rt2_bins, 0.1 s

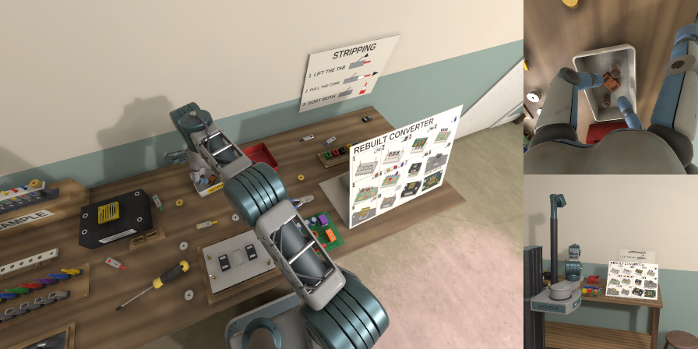R -74 676 53, 0 0 -100, 70 72 0, 41, tips 0 -30 157, 119 0 143, 0 30 157, -119 0 142. Base. Head 70 58. Camera -36 228 696, 18 50 -85, 94 -34 0

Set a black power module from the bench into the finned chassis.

0 129 128 132 128 128 128 183 128 128 128 128 128 127 128 128 129 127 128 128 128 128 128 128 128
